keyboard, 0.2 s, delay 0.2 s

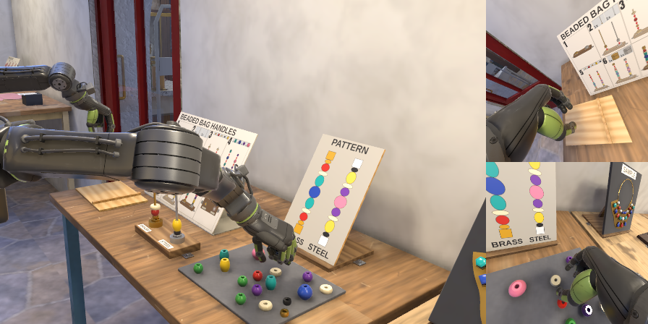R 79 491 946, 3 95 30, 99 1 -16, 24, tips 15 19 124, 15 74 126, 6 44 74, -10 40 66, -22 39 59. L -438 339 1439, 1 100 1, -60 1 -80, 25, tips 15 -27 125, 23 -67 125, 6 -66 126, -10 -40 66, -21 -39 60. Base. Camera 547, 0 27 96, 100 -2 0

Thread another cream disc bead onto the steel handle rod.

R> d2 f15 w5 x1
